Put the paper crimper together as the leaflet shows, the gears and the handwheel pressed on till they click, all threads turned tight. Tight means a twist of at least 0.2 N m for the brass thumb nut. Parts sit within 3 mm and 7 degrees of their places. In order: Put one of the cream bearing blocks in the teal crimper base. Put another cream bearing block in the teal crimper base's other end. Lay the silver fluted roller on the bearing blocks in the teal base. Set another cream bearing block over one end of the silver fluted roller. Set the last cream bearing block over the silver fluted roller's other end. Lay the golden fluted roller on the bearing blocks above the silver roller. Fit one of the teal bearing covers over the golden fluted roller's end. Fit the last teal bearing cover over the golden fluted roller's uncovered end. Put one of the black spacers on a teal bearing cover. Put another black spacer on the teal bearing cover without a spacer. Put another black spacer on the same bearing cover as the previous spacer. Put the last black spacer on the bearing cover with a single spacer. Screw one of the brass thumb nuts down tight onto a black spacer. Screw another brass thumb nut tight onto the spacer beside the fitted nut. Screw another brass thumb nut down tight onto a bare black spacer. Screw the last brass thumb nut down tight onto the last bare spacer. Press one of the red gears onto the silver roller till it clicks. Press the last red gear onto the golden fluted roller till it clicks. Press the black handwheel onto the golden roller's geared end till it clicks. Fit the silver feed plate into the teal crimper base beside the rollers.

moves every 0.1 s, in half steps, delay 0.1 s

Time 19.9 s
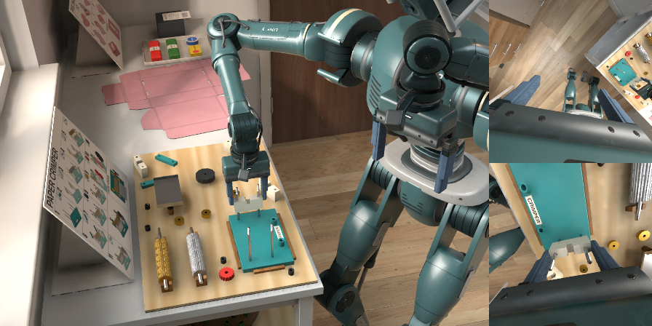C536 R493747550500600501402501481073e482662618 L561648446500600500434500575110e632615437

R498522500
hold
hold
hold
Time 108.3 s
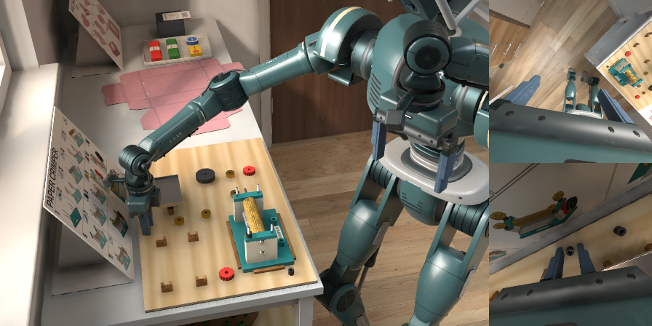C536 R428763545501600501507499600021e483689592 L561648446500600500434500575110e632615437

hold
hold
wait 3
R514476501
R532452501
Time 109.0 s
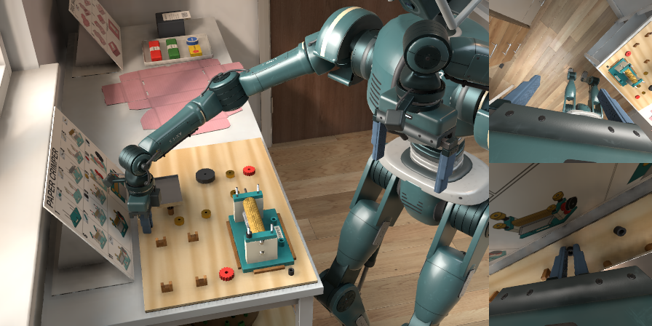C536 R428763545501600501507499600012e483689592 L561648446500600500434500575110e632615437

R557440502
R581438504
R595442504
R601444504
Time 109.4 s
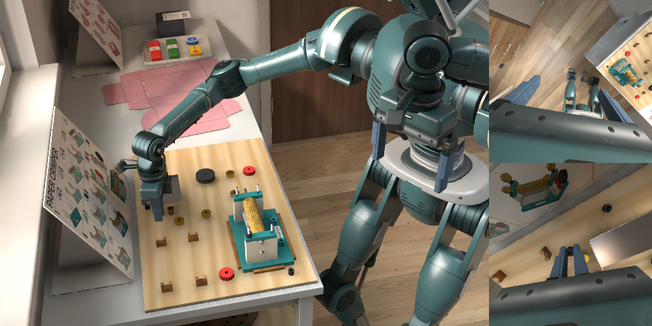C536 R439752546500600500507500600012e484686605 L561648446500600500434500575110e632615437

R603446503
R603446503
R605448505
R605452505
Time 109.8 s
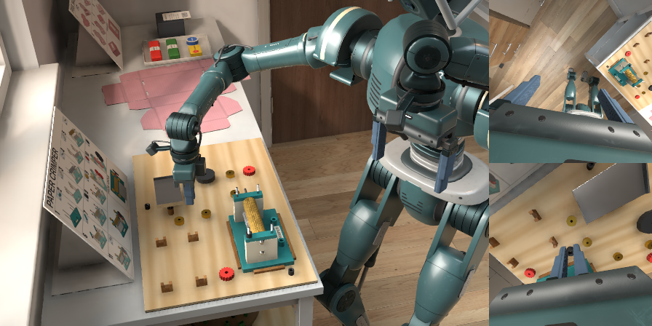C536 R460740546500600500507500600012e486681617 L561648446500600500434500575110e632615437

R601460504
R593466502
R571484503
R544500501
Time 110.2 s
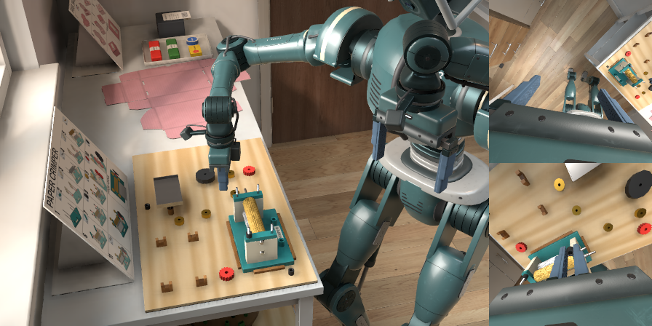C536 R479732548500600500507500600012e488678623 L561648446500600500434500575110e632615437

R520506500
R506504499
hold
R500500500
